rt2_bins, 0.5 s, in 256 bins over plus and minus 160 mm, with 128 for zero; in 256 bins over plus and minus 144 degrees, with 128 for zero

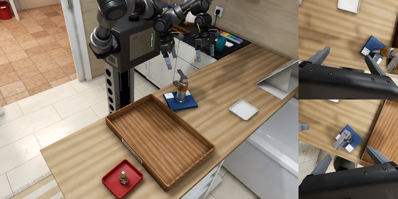R 405 -41 1121, 32 18 -93, 48 -88 0, 110. L 458 215 1073, 36 -4 -93, -11 -99 0, 110. Base. Camera 999 -842 1728, -51 54 -67, 70 71 5

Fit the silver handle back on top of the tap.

0 125 127 128 128 127 131 0 128 128 128 128 128 128 1 128 128 128
